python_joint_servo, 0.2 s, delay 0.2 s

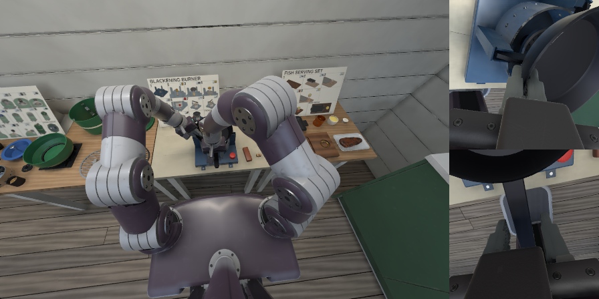R joints -35 13 30 104 -3 34 37, 349 1 185, 1 -4 -100, 0 -100 4, 44. L joints 0 27 31 87 48 39 -27, 495 86 168, 10 -47 -88, 17 -86 48, 9. Torso joints 724. Base. Camera 11 -6 805, 51 -5 -86, -10 -100 0
right.servo_j([-0.605, 0.226, 0.523, 1.807, -0.061, 0.601, 0.651])
right.gripper.move(0.044)
left.servo_j([0.003, 0.470, 0.534, 1.517, 0.830, 0.687, -0.478])
left.gripper.move(0.009)
torso.move(0.724)
base.move(0.000, 0.000, 0.000)

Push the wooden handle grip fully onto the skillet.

right.servo_j([-0.430, 0.174, 0.472, 1.810, -0.041, 0.694, 0.423])
right.gripper.move(0.051)
left.servo_j([0.011, 0.472, 0.540, 1.512, 0.850, 0.699, -0.503])
left.gripper.move(0.000)
